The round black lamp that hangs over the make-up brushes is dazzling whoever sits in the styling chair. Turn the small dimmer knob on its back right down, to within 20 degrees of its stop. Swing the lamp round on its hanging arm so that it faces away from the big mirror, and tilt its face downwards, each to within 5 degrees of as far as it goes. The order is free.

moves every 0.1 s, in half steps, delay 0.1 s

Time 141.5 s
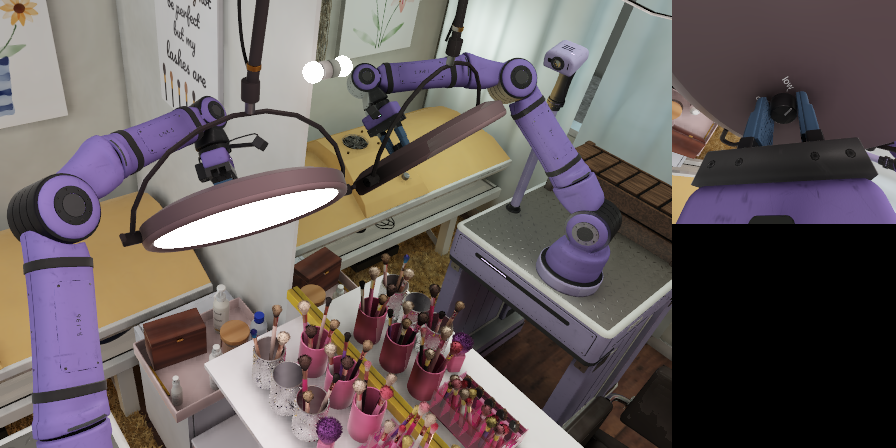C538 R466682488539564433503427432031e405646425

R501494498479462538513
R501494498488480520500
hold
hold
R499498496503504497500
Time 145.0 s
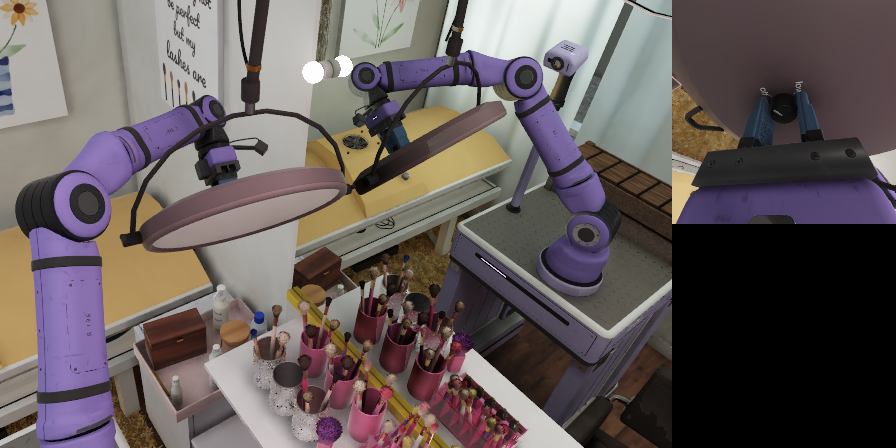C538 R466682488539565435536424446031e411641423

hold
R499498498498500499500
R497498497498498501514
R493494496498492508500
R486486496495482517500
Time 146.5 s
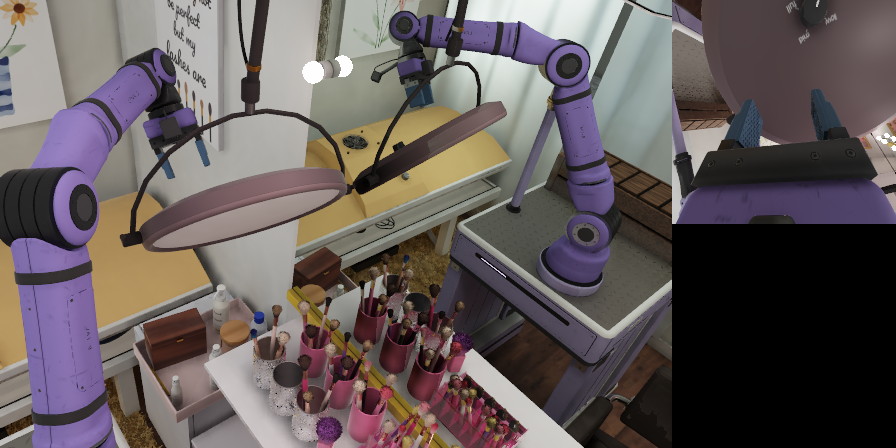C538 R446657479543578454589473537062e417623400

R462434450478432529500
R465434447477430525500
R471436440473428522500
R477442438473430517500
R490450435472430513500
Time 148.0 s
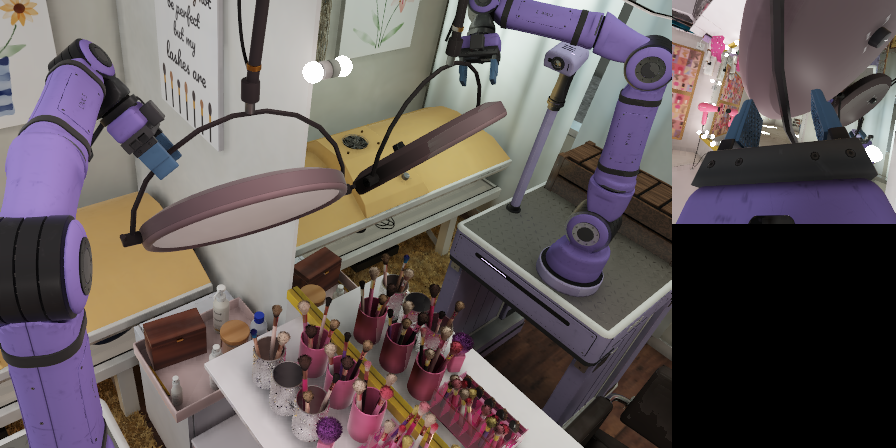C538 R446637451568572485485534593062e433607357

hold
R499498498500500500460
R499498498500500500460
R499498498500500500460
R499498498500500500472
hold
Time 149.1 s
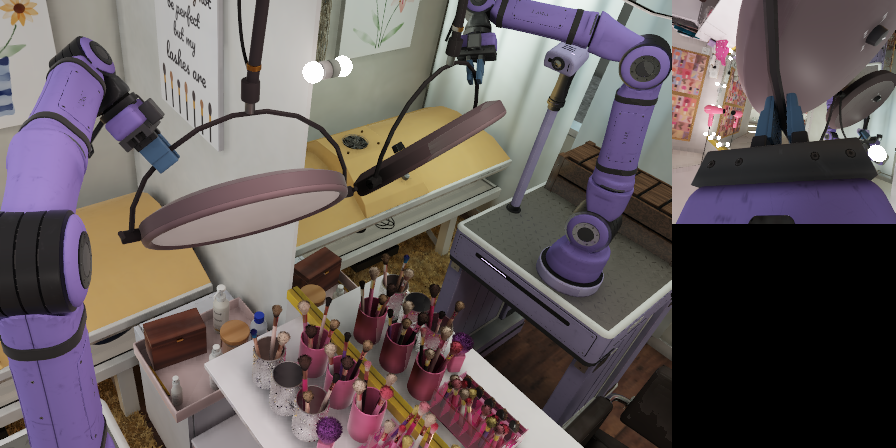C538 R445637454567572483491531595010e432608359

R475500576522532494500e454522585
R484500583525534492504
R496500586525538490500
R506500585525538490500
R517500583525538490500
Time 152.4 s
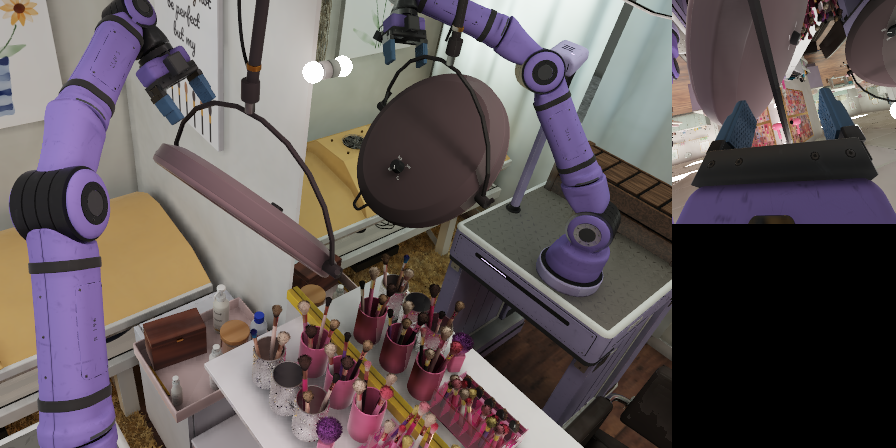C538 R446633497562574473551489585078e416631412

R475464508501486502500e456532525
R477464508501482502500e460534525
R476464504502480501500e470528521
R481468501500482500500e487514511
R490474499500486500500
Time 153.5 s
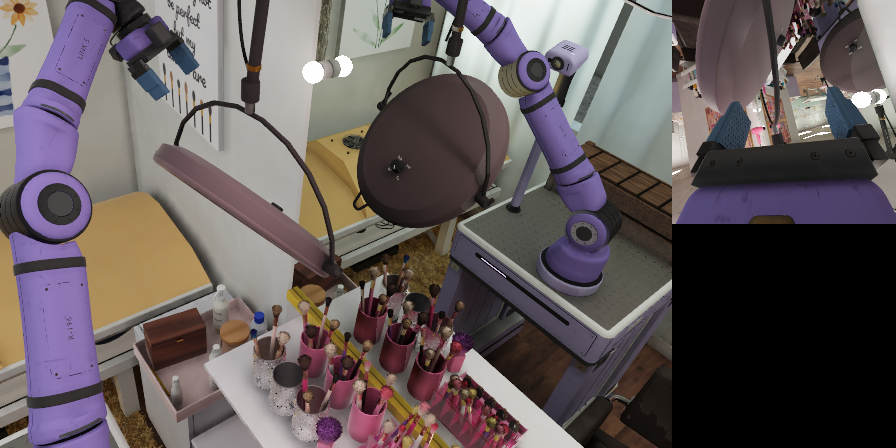C538 R439621500564575486534488593094e405639419

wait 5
R499498496
hold
hold
hold
hold
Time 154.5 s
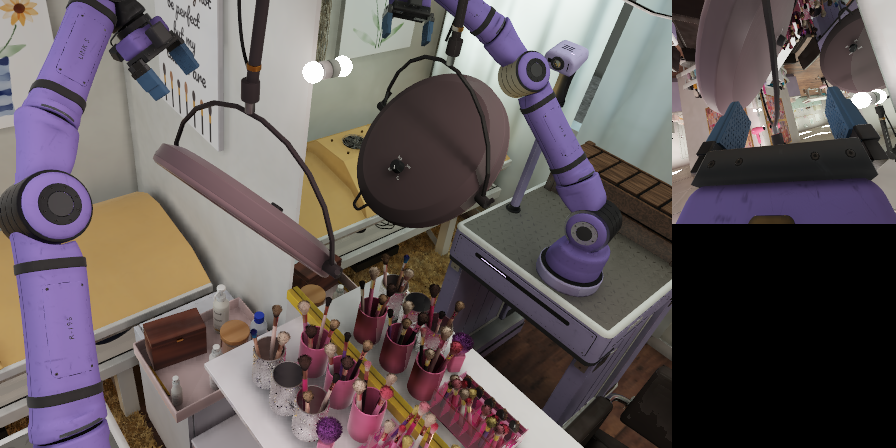C538 R439622500564575486534488593094e405640419

hold
hold
hold
hold
hold
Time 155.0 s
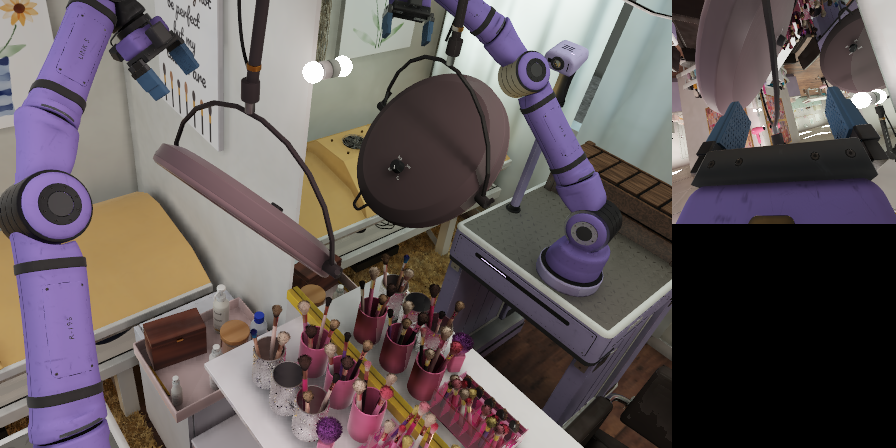C538 R439621500564575486534488593094e405640419

done
